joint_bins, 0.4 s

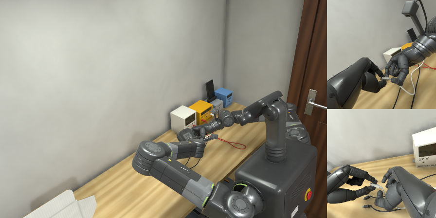R joints 77 60 -76 112 85 -29 71, 513 -102 100, -9 86 -50, 99 3 -13, 14, tips 18 26 106, 17 67 108, 6 44 74, -10 40 66, -22 39 60. L joints 119 18 -118 117 18 -54 123, 513 -86 126, 37 -41 -83, -82 27 -50, 0, tips 15 -37 124, 17 -53 125, 7 -44 64, -10 -41 56, -22 -41 51. Torso joints 208. Base. Camera -257 757 1012, 64 -57 -52, -70 -71 -7

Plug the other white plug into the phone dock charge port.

124 119 138 105 192 104 71 37 128 128 128 128 128 128 128 128 128 128 128 128 128 128 128 108 145 122 130 43 145 129 0 128 128 128 128 128 128 128 128 128 128 127 128 128 128 128 129 128 128 128
